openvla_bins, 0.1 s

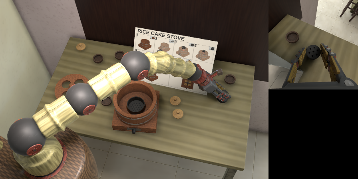R 453 16 1758, 67 34 66, 22 76 -62, 54. Base. Camera 2368, -8 -53 -85

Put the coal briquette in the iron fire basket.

127 126 124 128 128 128 96 128 128 128
